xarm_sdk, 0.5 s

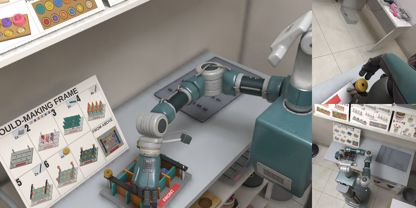R 301 304 94, 1 -2 -100, -55 83 -2, 39, tips 15 20 124, 24 73 125, 6 74 125, -10 40 65, -22 39 60. Base. Camera -220 868 1034, 53 -59 -61, -75 -66 -1
arm.set_servo_cartesian([301.1, 303.8, 93.6, -179.0, 0.0, -146.4])
arm.set_gripper_position(341)
arm.move_thumb(15.2, 20.1, 123.7)
arm.move_index(24.2, 73.3, 125.1)
arm.move_middle(6.1, 73.8, 125.1)
arm.move_ring(-9.9, 40.4, 65.5)
arm.move_little(-21.7, 39.3, 59.5)
base.move(0.0, 0.0, 0.0)

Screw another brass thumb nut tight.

arm.set_servo_cartesian([300.5, 305.3, 93.2, -179.3, -0.1, -102.4])
arm.set_gripper_position(282)
arm.move_thumb(15.2, 22.2, 123.7)
arm.move_index(24.2, 71.3, 125.1)
arm.move_middle(6.1, 71.8, 125.1)
arm.move_ring(-9.9, 39.4, 66.0)
arm.move_little(-21.3, 39.3, 59.0)
